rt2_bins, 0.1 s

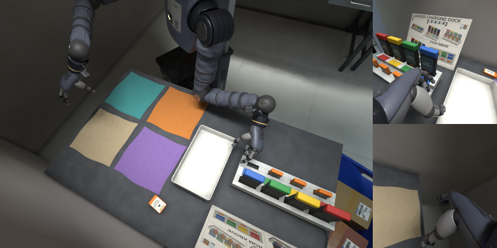R 623 21 200, 0 0 -100, 100 0 0, 96, tips 15 -12 123, 21 106 124, 4 106 125, -13 107 122, -28 104 102. L 140 558 99, 64 -11 -76, -18 -98 -1, 41, tips 15 -8 124, 15 -85 125, 6 -44 74, -10 -40 66, -21 -39 60. Base. Camera 425 732 891, -18 -45 -88, -88 48 -6

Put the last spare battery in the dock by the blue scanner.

0 128 128 128 128 128 128 0 128 128 128 128 128 128 128 128 128 128 128 128 128 128 128 139 124 129 132 137 120 145 128 128 128 128 128 128 128 128 128 128 128 128 128 128 128 128 128 128
